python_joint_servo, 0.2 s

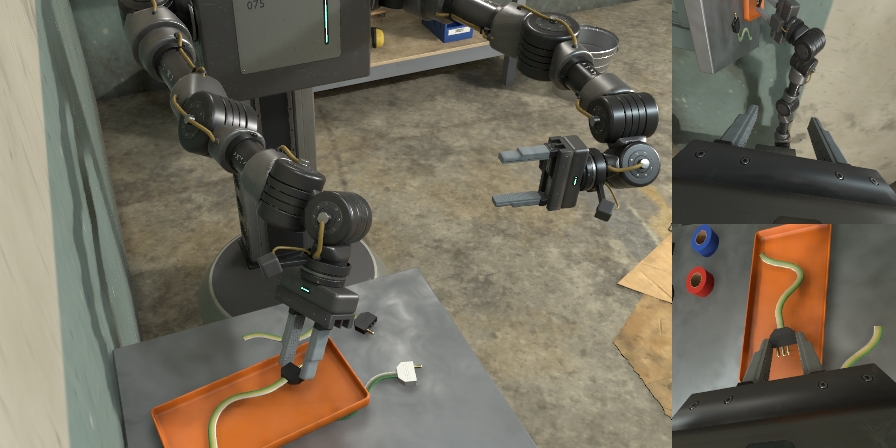R joints 80 -4 -35 23 -24 -84 -72, 812 -205 45, 37 -44 -82, -89 -42 -18, 34. L joints 86 27 -90 37 -47 91 -53, 665 185 153, -17 -98 2, -2 3 100, 70. Torso joints 589. Camera 1428 -352 809, -73 25 -64, 34 94 -2
right.servo_j([1.394, -0.077, -0.619, 0.399, -0.411, -1.467, -1.251])
right.gripper.move(0.034)
left.servo_j([1.495, 0.475, -1.572, 0.640, -0.821, 1.583, -0.924])
left.gripper.move(0.070)
torso.move(0.589)

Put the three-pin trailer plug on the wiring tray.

right.servo_j([1.388, -0.087, -0.639, 0.361, -0.378, -1.427, -1.267])
right.gripper.move(0.000)
left.servo_j([1.495, 0.475, -1.571, 0.641, -0.822, 1.583, -0.925])
